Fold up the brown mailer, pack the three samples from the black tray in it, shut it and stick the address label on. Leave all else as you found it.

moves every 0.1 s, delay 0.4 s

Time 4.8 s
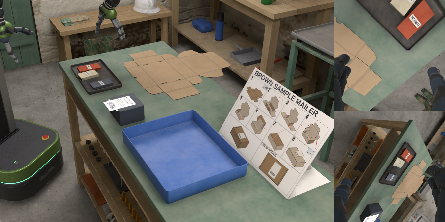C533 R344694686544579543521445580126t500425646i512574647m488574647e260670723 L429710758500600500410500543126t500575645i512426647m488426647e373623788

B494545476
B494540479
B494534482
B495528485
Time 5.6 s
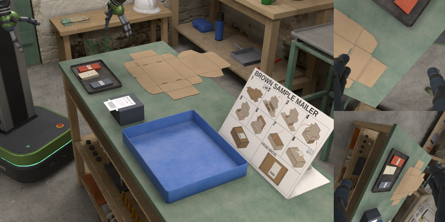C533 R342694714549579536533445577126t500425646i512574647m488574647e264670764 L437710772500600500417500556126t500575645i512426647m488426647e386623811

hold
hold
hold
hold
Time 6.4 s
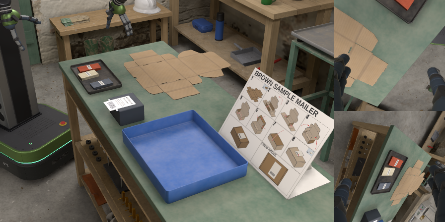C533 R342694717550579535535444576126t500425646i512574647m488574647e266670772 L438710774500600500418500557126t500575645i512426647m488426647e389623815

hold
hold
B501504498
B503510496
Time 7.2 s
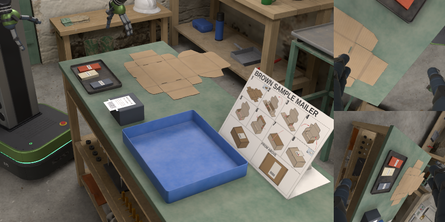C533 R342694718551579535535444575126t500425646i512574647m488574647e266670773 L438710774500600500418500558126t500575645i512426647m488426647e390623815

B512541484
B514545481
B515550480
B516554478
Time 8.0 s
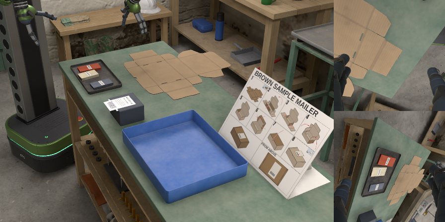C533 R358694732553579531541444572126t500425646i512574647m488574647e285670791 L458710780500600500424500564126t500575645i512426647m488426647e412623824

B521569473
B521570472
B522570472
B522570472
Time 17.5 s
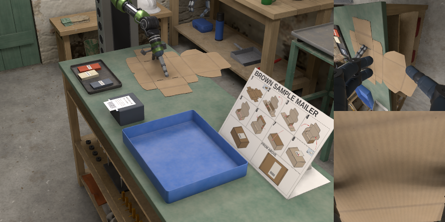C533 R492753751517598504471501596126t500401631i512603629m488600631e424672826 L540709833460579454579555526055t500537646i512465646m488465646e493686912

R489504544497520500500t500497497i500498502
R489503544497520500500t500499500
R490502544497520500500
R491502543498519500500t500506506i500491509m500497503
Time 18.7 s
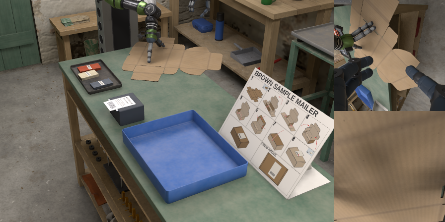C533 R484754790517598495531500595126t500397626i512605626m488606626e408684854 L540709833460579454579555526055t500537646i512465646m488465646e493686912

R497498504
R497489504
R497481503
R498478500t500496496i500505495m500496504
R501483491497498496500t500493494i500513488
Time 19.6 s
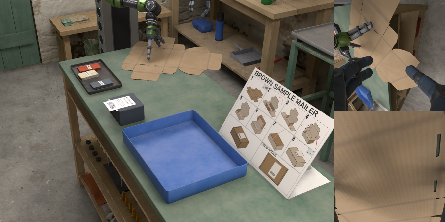C533 R484749791516599493533501594126t500403632i512594636m488607625e406685855 L541709833460579454579555527055t500537646i512465646m488465646e493686912

R507504474497492486500
R505511480498494489500
R503518488498496493500
R501521495
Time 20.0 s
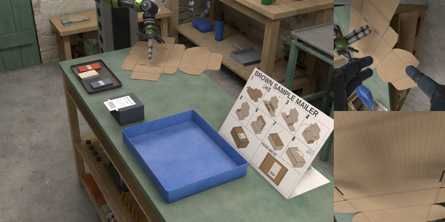C533 R486747784528596492526501597126t500396626i512604627m488604628e404685855 L541709833460579454579555526055t500537646i512465646m488465646e493686912

R500518499
R499511500
R498508502500501500500i500496504
R496506505499503501500t500501501i500491508
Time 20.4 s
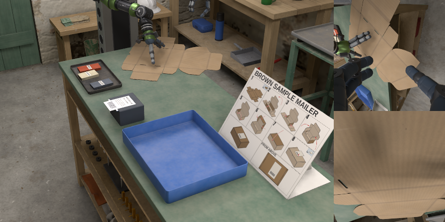C533 R489750777540591492518500598126t500396626i512604628m488604628e404685854 L541709833460579454579555527055t500537646i512465646m488465646e493686912

R494506508498505501500t500503503i500487512
R491506512498508501500t500505505i500486512
R489506515498510501500t500507506i500485512
R487507520498514501500t500507507i500484513
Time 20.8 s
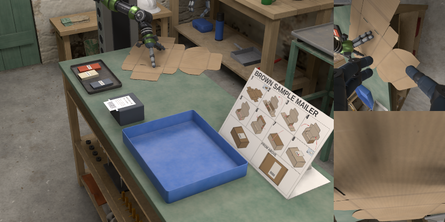C533 R489754776542590493518499598126t500395626i512608624m488604628e405685853 L540709833460579454579555526055t500537646i512465646m488465646e493686912

R484508524498517501500t500505505i500484512
R482509527498519501500
R481509527498519502500
R481509527497519502500
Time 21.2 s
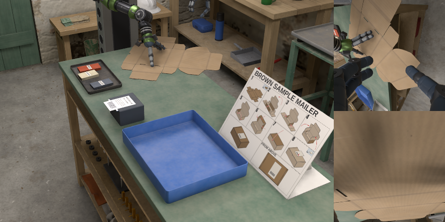C533 R488753778542590491524498597126t500397627i512604627m488604628e403685854 L541709833460579454579555526055t500537646i512465646m488465646e493686912

R480510527497519502500t500496496i500504496
R480510527497520502500t500494494i500506495
R480510527497520503500t500492492
R481507527498519502500
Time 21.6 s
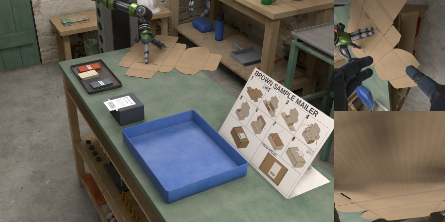C533 R484753785540590484541498591126t500399629i512600631m488604628e399686859 L541709833460579454579555526055t500537646i512465646m488465646e493686912

R482504527498518502500t500499499i500495505
R482503527498518502500t500504504i500488511
R482503526498518502500
R481503526498518502500
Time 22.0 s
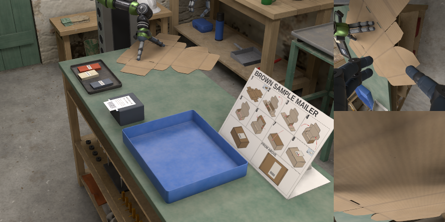C533 R478754793535591476560498580126t500393623i512609623m488604628e395686862 L541709833460579454579555527055t500537646i512465646m488465646e493686912

R479505526499518503500
R476505523499518503500t500504504i500495504
R472505518499517503500t500510509i500493507
R472505510499514503500t500510510i500490510
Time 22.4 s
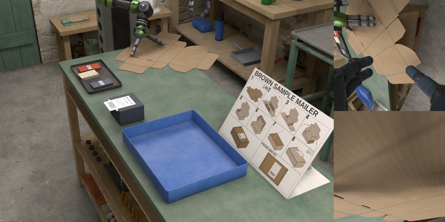C533 R473754801529590469575498566126t500393623i512608624m488604628e392686864 L541709833460579454579555526055t500537646i512465646m488465646e493686912

R474505504499510502500t500510510
R481506501t500511510i500484514
R487506500500503501500t500512509i500488511
hold
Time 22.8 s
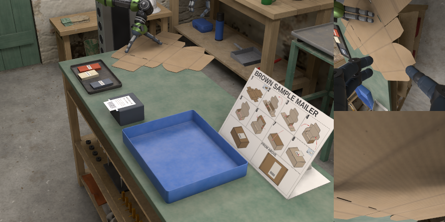C533 R466754808522591464587498550126t500395625i512607624m488604628e389686865 L541709833460579454579555526055t500537646i512465646m488465646e493686912

hold
hold
hold
hold
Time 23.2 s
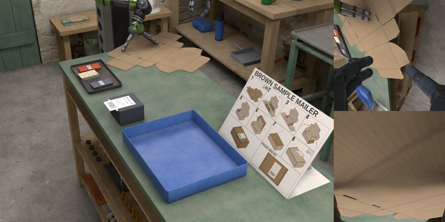C533 R462753808518590461590500543126t500401631i512606626m488604628e387686866 L541709833460579454579556526055t500537646i512465646m488465646e493686912

hold
L498499499
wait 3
R495506501499501502500 L504518495504493499500
R496503501499501503500 L510536490508485498500
R497501501498501504500 L514551486512479498500
R498498501497501505500t500491492i500503496 L517555484513477497500
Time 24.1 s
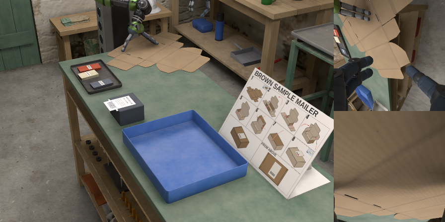C533 R461753808518591461590501543126t500403632i512606626m488604628e387686866 L541709833460579454579556526055t500537646i512465646m488465646e493686912

R499498501497501506500 L517557484513476497500
R499497501t500488489 L517557485513476497500
R499498501498500504500t500496496i500502498 L515557486512478497500
L513558487510481497500
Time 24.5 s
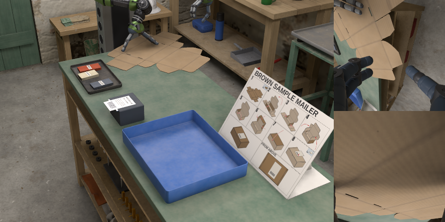C533 R461753808516591461590502543126t500405634i512606626m488604628e388686865 L543718830466583455575552540055t500537646i512465646m488465646e494686911

Rt500500501 L507559489507487498500
Ri500499500 L501557492
L496542492
L493524491
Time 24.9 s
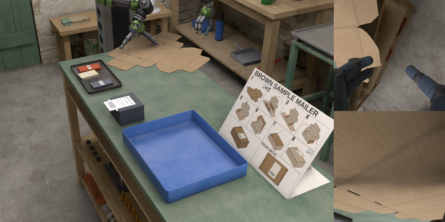C533 R461752808513590459591506542126t500396625i512607624m488604628e389686865 L550737825480590461562543566055t500537646i512465646m488465646e498685904

Ri500501498 L493508489
Ri500502498 L493502487500502499500
L494500484500505500500
L495500480500508500500
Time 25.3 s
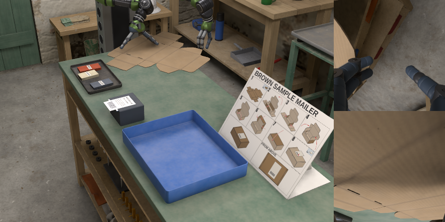C533 R461751808512590459590507542126t500396626i512607624m488604628e389686865 L551756822485592465554537575055t500537646i512465646m488465646e502684898

Ri500499500 L495499474500511500500
L494499469500514500500
Ri500499501 L491499464500516500500
Ri500501499 L489499462500517500500
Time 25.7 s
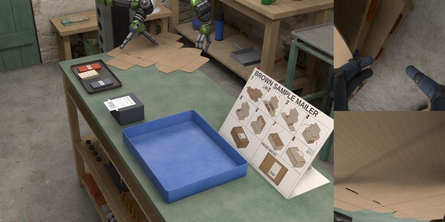C533 R461751808512590459590507542126t500396626i512608624m488604628e389686865 L550759817485592465556537574055t500537646i512465646m488465646e502683895

L486499461500518500500
Ri500501499 L485499461499518500500
L484499464499517500500
Ri500499501 L484499469499515500500
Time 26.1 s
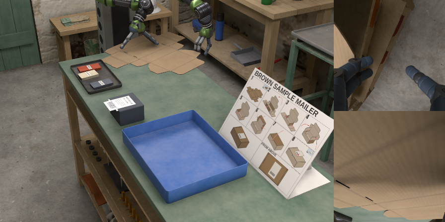C533 R461751808512590459590507542126t500396626i512607624m488604628e389686865 L548759808480592468566537565054t500537646i512465646m488465646e506680887

L485499475500512499500
L487499480500510499500i500499501
Ri500499501 L490500486500507499500
L494500491500505500500
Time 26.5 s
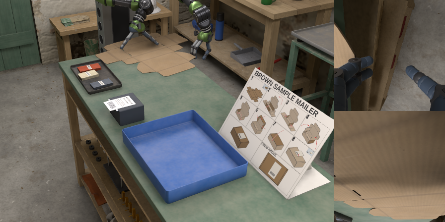C533 R461752808512590459590507542126t500396626i512609623m488604628e389686865 L543759795473592472578538550054t500537646i512465646m488465646e508675876

L501498498i500499500
R499500501 L508493503
R499495501 L513477507
R498488501 L515460509i500501500
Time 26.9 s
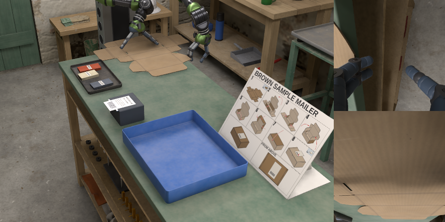C533 R461751808512590459590507542126t500396626i512608624m488604628e389686865 L539758787470592476584537540055t500537646i512464647m488465646e509670869

R498478501 L512447508
R499471501 L509443506
R499471501i500499500 L505451504
R499475500i500499501 L503465503
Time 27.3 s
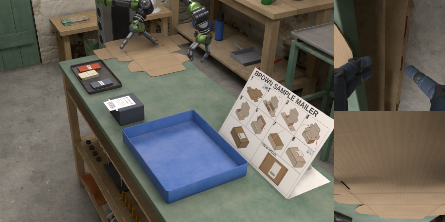C533 R461751808512590459590507542126t500396626i512608624m488604628e389686865 L541756787470592476585538538055t500537646i512464647m488465646e510670869

R499483500 L501480502
R500491500
Ri500501499
hold
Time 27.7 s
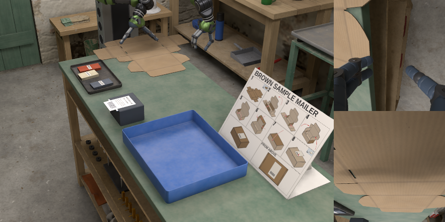C533 R461743808511590458590508542126t500396626i512606626m488604628e388686865 L544739789470592476585537538055t500537646i512465647m488465646e509673873

hold
hold
hold
hold
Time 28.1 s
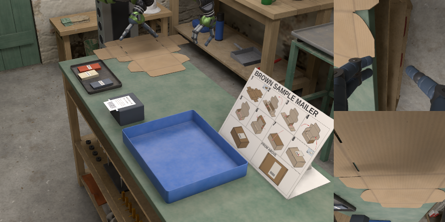C533 R461739808511590458590508542126t500396626i512603628m488604628e388686865 L545734789470592476585537538055t500537646i512465647m488465646e509673874

L500500501
hold
hold
L500499501
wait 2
B496499499
B486495498
B472490497
B458486495
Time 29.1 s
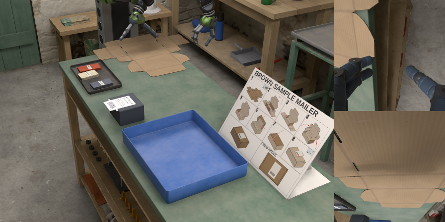C533 R461739808511590458590508542126t500396626i512603629m488604628e388686865 L545734789470592476585538538055t500537646i512465647m488465646e509673874

B449484493
B445482493
B447483493
B454485494
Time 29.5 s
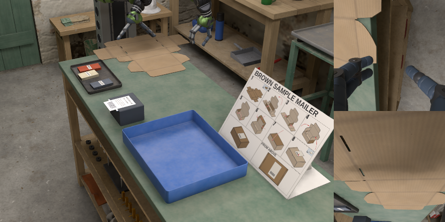C533 R455740813510590459591509541126t500396626i512603629m488604628e383686869 L539735793469592477585538538055t500537646i512465647m488465646e505673878

B466489495
B480493497
hold
hold
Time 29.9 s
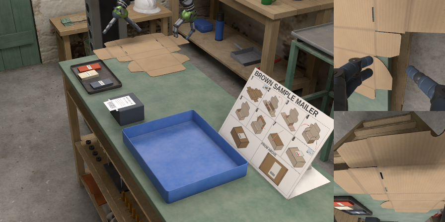C533 R434739830510590458592508540126t500396626i512603629m488604628e365686887 L517733809469592477586537536055t500537646i512465647m488465646e487674893

hold
hold
hold
hold
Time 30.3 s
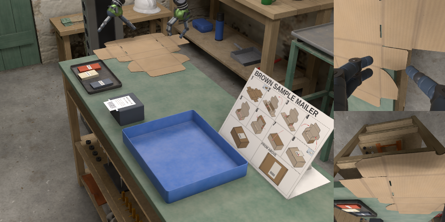C533 R428739835510590458592508539126t500396626i512603629m488604628e358686894 L511733813469592477586537535055t500537646i512465647m488465646e479673899

hold
hold
hold
hold
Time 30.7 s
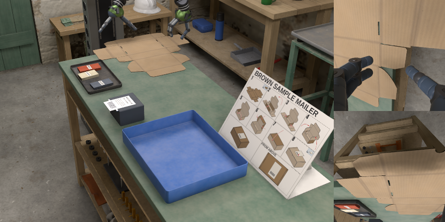C533 R429739834510590458592508539126t500396626i512603629m488604628e358686894 L512734813469592477586538535055t500537646i512465647m488465646e479673899

hold
hold
R514494490507498494500 L504504502495494511500
R530488479515495488500 L510510501491489522500
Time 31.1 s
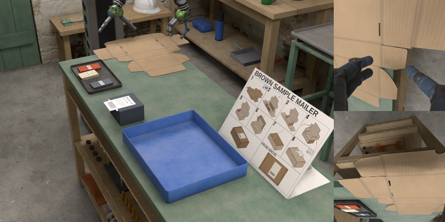C533 R428739835510590458592508539126t500396626i512603629m488604628e358686894 L512734813469592477586538535055t500537646i512465647m488465646e479673899

R543484469520493483500 L516514501488484530500
R547482466522492482500 L518515501487484532500
R547482465522492482500 L515513501488485528500
R546482466522492482500 L511509501490488522500
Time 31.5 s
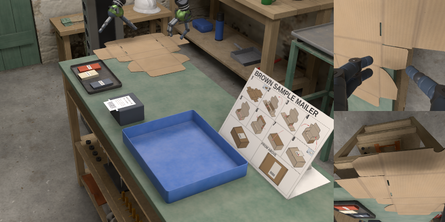C533 R431739833513591461592504540126t500396626i512603629m488604628e358686894 L512735813464590474583543536055t500537646i512465647m488465646e480673899

R545482466522492481500 L505505502494492513500
R544483467522493481500 L502501501
R538485471519494484500 L499499501499499502500
R529488478515495488500
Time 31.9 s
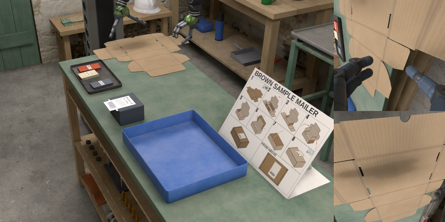C533 R447733823533593488586475545126t500396626i512603629m488604628e370686887 L517739812443569455555573540055t500537646i512465647m488465646e489671900

R517492487509497492500
R508495494
L499499502
hold
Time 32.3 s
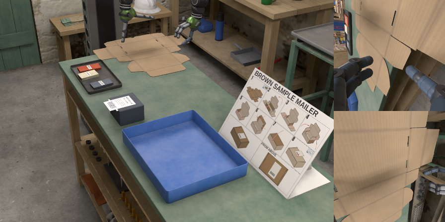C533 R462728813551585513575449542126t500396626i512603629m488604628e383682874 L518740812440562449547579540055t500537646i512465647m488465646e492670900

hold
hold
hold
hold
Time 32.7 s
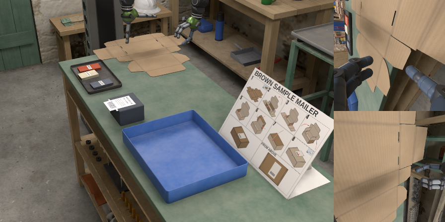C533 R465727811555581519571443541126t500396626i512603629m488604628e386680868 L518740812440562449547579540055t500537646i512465647m488465646e492670901

R499500501
hold
hold
Rt500515512i500495504m500490507
